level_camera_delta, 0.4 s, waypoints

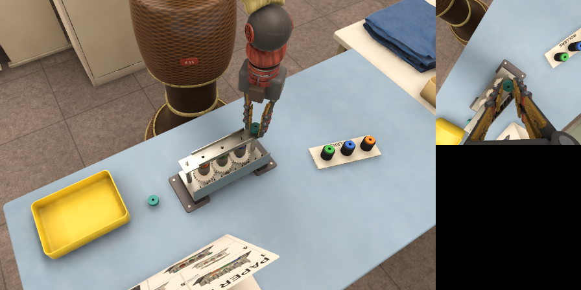R 91 671 524, 0 100 -1, 94 -1 -35, 24. Base. Camera 817, 0 82 57, 100 0 0

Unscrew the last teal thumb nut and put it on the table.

R500501501500394501493 B500500500
